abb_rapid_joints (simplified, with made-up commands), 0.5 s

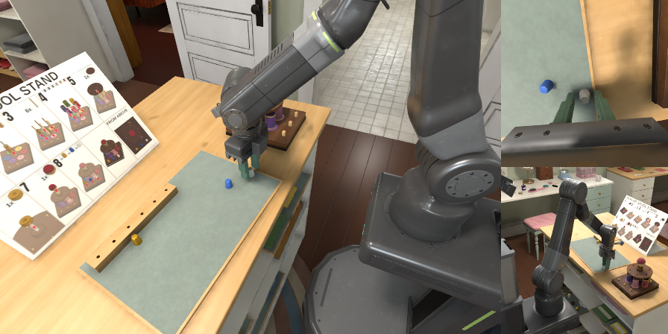R joints -18 33 100 0 48 29, 467 59 29, -1 0 -100, -18 -98 0, 34. Torso joints 417. Base. Camera 226 498 541, 34 -62 -71, -90 -42 -6
MoveAbsJ [-18.4,32.5,100.3,-0.4,48.2,29.0], v10, fine, tool0;
g_MoveTo 34.3;
Set_torso [417.4];
Set_base [0.0,0.0,0.0];

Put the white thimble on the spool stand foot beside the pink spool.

MoveAbsJ [-18.4,33.0,100.7,-0.4,47.2,29.0], v10, fine, tool0;
g_MoveTo 8.3;
Set_base [-0.1,0.0,0.0];
